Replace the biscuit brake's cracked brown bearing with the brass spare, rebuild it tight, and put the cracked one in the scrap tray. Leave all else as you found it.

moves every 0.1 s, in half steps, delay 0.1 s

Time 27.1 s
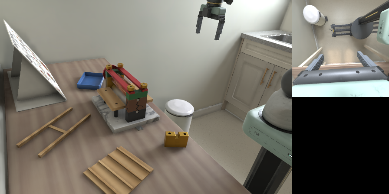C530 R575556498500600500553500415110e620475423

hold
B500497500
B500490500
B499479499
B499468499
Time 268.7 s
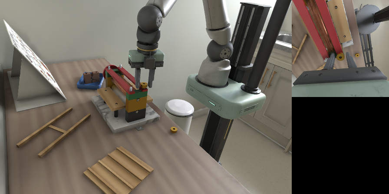C530 R505587417500600500592500540036e553482479

R500500500500392500500
R500500500500390500500
R500500500500390500500
R500500500500392500500e473512526
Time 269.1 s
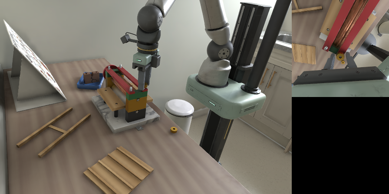C530 R505587417500600500532500595036e549483483

R500500500500392500500
R500500500500398500500
R500500500500428500500
R500500502500462500500
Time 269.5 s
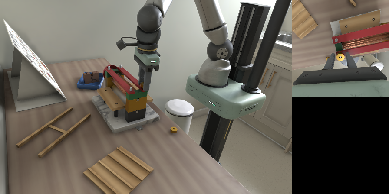C530 R505587417500600500453500588036e543486488

R500502500500484500500
hold
hold
R500498500500502500464
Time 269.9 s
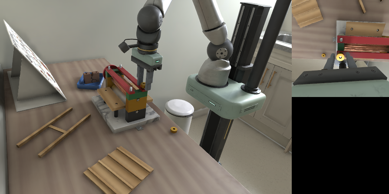C530 R505587417500600500438500578036e541487489

hold
R500500500500500500500
hold
hold
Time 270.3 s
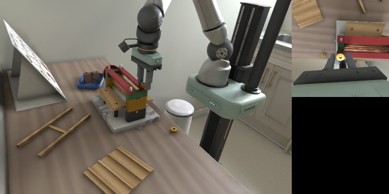C530 R505587417500600500438500578023e542487489

hold
R500500500500508500500
R500500500500546500500
R500500500500588500500
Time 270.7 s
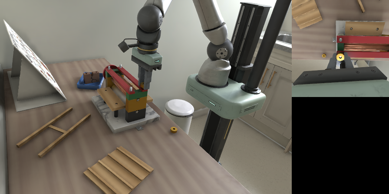C530 R505587417500600500444500583023e542487489

R500500500500606500500
R500500500500608500500
R500500500500608500500
R500500500500608500500
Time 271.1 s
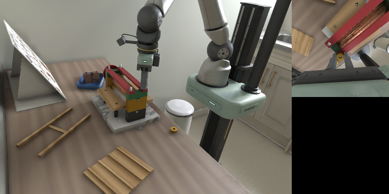C530 R505587417500600500520500598023e547484484

R500500500500610500500
R500500500500610500500
R500500500500608500500
R500500500500608500500
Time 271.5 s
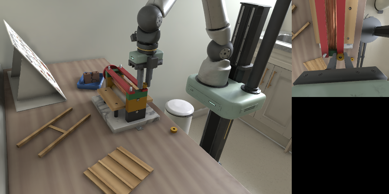C530 R505587417500600500586500551023e552482479

R500500500500610500500
R500500500500610500500
R500500500500610500500
R500500500500608500500
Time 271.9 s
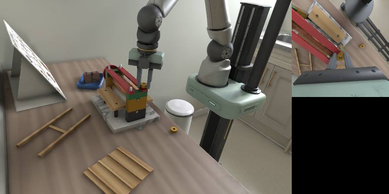C530 R505587417500600500596500470023e556481476

R500500500500608500500
R500500500500610500500
R500500500500610500500
R500500500500608500500e505500493
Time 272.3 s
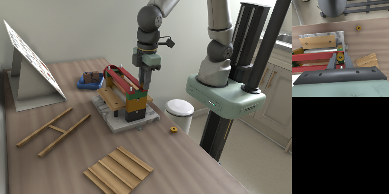C530 R505587417500600500542500409023e559481473

R500500500500608500500
R500500500500610500500
R500500500500610500500
R500500500500610500500
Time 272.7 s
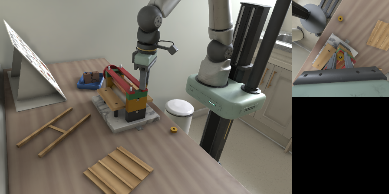C530 R505587417500600500461500408023e560480471

R500500500500608500500
R500500500500608500500
R500500500500610500500
R500500500500604500500
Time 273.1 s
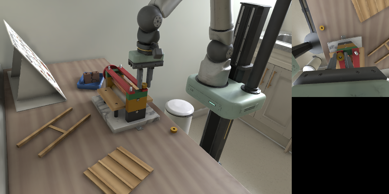C530 R505587417500600500406500466023e562480468

R500500500500572500500
R500500500500538500500
R500500500500516500500
hold
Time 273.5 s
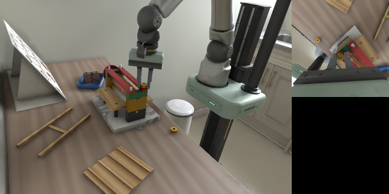C530 R505587417500600500401500513023e564480466

hold
R500500500500500500513
hold
hold
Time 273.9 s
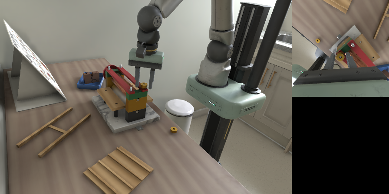C530 R505587417500600500401500514036e564480466

hold
R500500500500492500500
R500500500500456500500
R500500500500420500500
R500500500500404500500
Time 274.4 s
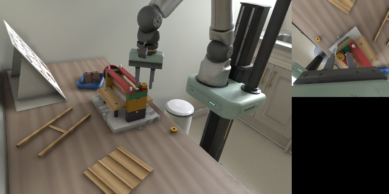C530 R505587417500600500400500499036e564480467

R500500500500400500500
R500500500500398500500
R500500500500398500500
R500500500500400500500
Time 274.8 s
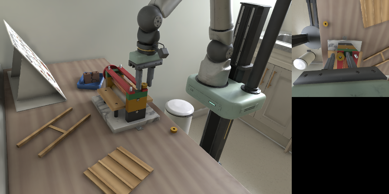C530 R505587417500600500428500431036e562480469

R500500500500400500500e486502516
R500500500500400500500
R498500502500400500500
R500500500500398500500
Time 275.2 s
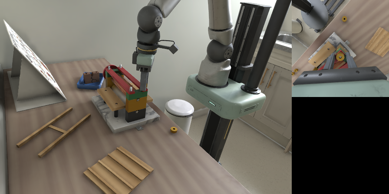C530 R505587417500600500496500400036e560481472

R500500500500398500500
R500500500500400500500
R500500500500400500500
R500500500500400500500
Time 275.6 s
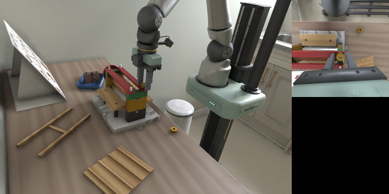C530 R505587417500600500567500426036e557481474

R500500498500400500500
R500500500500398500500
R500500500500398500500
R500500500500400502500
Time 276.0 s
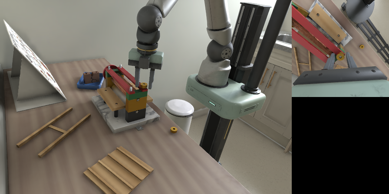C530 R505587417500600500600500494036e555481476

R500500500500406502500e482504518
R500500500500432500500
R500500500500464500500
R502500500500486500500
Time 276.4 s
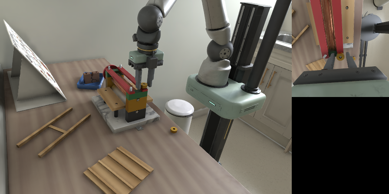C530 R505587417500600500582500557036e552482480

R500500500
hold
R500500500500500500464
hold
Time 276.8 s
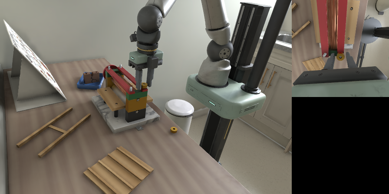C530 R505587417500600500579500562036e551482480

hold
hold
R500500500500508500500
R500500500500542500500
